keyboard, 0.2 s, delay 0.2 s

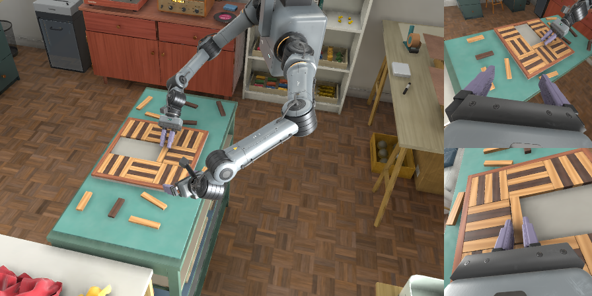R -203 1183 1325, -19 64 -75, -97 0 24, 22. L -109 1020 957, -51 57 64, 78 0 62, 94. Base. Camera 1234, 2 67 74, 100 -4 0

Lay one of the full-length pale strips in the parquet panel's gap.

R> d2 x6
